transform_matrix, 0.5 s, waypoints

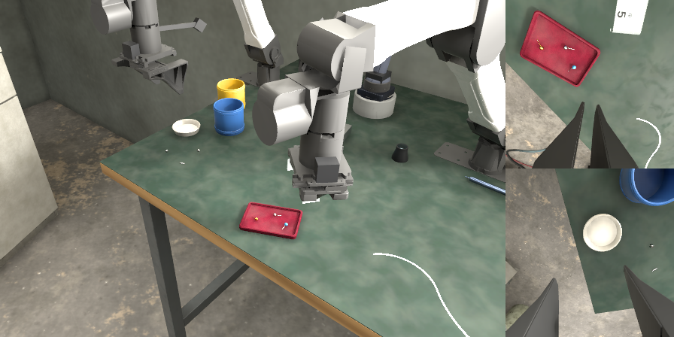R 400 -293 118, 2 -1 -100, -6 100 -1, 75. L 468 147 87, 5 2 -100, -74 67 -3, 14. Camera 912 453 518, -59 -56 -58, -69 73 -1
right matrix: -0.998 -0.055 0.024 0.400 -0.056 0.998 -0.009 -0.293 -0.023 -0.011 -1.000 0.118; gripper: 0.075
left matrix: -0.669 -0.742 0.050 0.468 -0.742 0.670 0.016 0.147 -0.045 -0.026 -0.999 0.087; gripper: 0.014

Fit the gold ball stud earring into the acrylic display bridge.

left matrix: -0.142 -0.988 0.053 0.504 -0.987 0.146 0.068 0.070 -0.075 -0.043 -0.996 0.051
